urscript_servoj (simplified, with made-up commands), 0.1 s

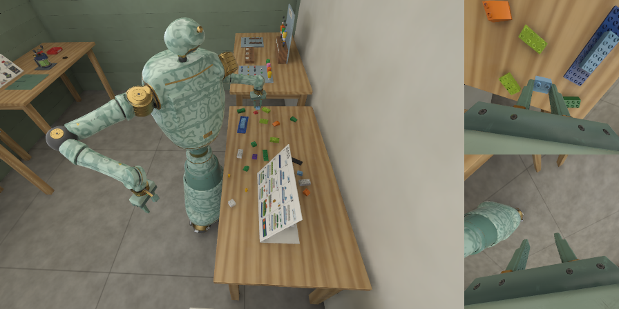R joints 67 93 -92 125 -128 79 164, 281 -431 223, 1 -1 -100, 47 -88 1, 50. L joints -50 14 59 104 79 -97 -55, -21 571 98, 1 1 -100, -58 -82 -2, 31. Torso joints 438. Base. Camera 900 -456 1087, -52 42 -74, 66 75 -3
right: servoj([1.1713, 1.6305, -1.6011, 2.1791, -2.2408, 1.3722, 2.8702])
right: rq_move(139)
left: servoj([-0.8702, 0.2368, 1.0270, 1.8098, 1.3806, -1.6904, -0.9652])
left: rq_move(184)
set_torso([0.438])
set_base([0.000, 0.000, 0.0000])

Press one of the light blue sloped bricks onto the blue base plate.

right: servoj([1.1723, 1.6306, -1.6001, 2.1788, -2.2396, 1.3736, 2.8686])
left: servoj([-0.9025, 0.0289, 1.0093, 1.9444, 1.2867, -1.6411, -1.2256])
left: rq_move(207)
set_base([0.000, 0.000, -0.0002])
